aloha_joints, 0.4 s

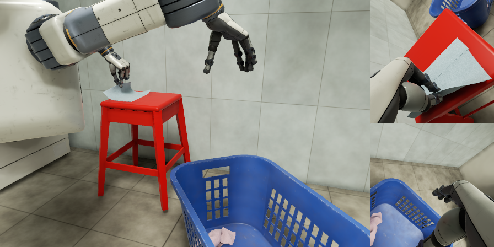R joints 113 53 -90 114 -101 82 -120, 457 -150 631, -1 -1 -100, 100 4 -1, 96, tips 15 -12 123, 21 106 124, 4 106 125, -13 107 122, -28 104 102. L joints -26 61 57 98 90 -94 -59, 310 467 504, 7 16 -98, -70 71 7, 0, tips 17 -38 126, 20 -52 126, 6 -43 69, -10 -40 61, -21 -39 55. Torso joints 101. Camera 46 -766 715, 41 86 -31, 90 -43 -1
[-0.457, 1.061, 0.987, 1.714, 1.579, -1.641, -1.038, 0.00, 0.017, -0.038, 0.126, 0.020, -0.052, 0.126, 0.006, -0.043, 0.069, -0.010, -0.040, 0.061, -0.021, -0.039, 0.055, 1.972, 0.919, -1.572, 1.996, -1.771, 1.440, -2.090, 1.00, 0.015, -0.012, 0.123, 0.021, 0.106, 0.124, 0.004, 0.106, 0.125, -0.013, 0.107, 0.122, -0.028, 0.104, 0.102, 0.101]

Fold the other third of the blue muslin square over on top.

[-0.445, 1.423, 0.695, 1.796, 1.570, -1.511, -0.724, 0.00, 0.016, -0.054, 0.120, 0.020, -0.037, 0.120, 0.006, -0.043, 0.065, -0.010, -0.040, 0.058, -0.021, -0.040, 0.052, 1.972, 0.919, -1.572, 1.997, -1.771, 1.439, -2.090, 1.00, 0.015, -0.012, 0.123, 0.021, 0.106, 0.124, 0.004, 0.106, 0.125, -0.013, 0.107, 0.122, -0.028, 0.104, 0.102, 0.101]
